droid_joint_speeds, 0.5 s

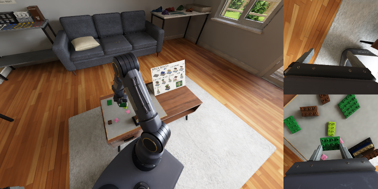R joints -3 45 -24 101 -5 32 42, 465 -299 529, 1 -1 -100, -78 -62 0, 56. L joints 27 29 -5 97 -21 46 -17, 421 437 597, 0 0 -100, 0 -100 0, 110. Torso joints 228. Base. Head -49 50. Camera 23 -57 1245, 42 -48 -77, -75 -66 0

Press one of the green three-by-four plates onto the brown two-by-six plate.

[-0.03, -0.27, -0.33, 0.58, 0.29, -0.34, 0.57, 0.58, 0.00, 0.00, 0.00, 0.00, 0.00, 0.00, 0.00, 0.00, 0.000, 0.000, 0.000, 0.000, 0.00, 0.00]
